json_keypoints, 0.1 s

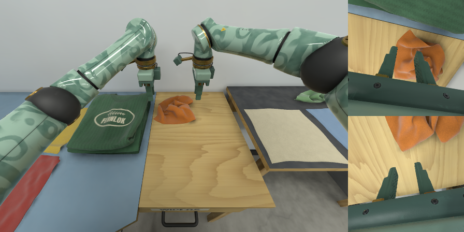R 619 -99 975, 1 -2 -100, 100 -1 1, 32. L 611 93 975, -1 0 -100, 100 0 -1, 32. Base. Head 0 46. Camera 182 -1 1291, 70 0 -72, 0 -100 0
{"right": {"points": [617.6, -96.7, 1094.5, 592.5, -98.7, 974.3, 644.5, -99.1, 974.8]}, "left": {"points": [611.9, 92.9, 1094.6, 636.7, 92.5, 974.3, 584.7, 92.7, 974.8]}, "base": [0.0, 0.0, 0.000], "head": [-0.001, 0.798]}

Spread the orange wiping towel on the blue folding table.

{"right": {"points": [615.5, -98.3, 1094.7, 590.4, -100.3, 974.5, 642.4, -100.7, 974.9]}, "left": {"points": [612.4, 92.8, 1090.6, 637.1, 92.5, 970.3, 585.1, 92.5, 970.9]}, "base": [0.0, 0.2, 0.000]}
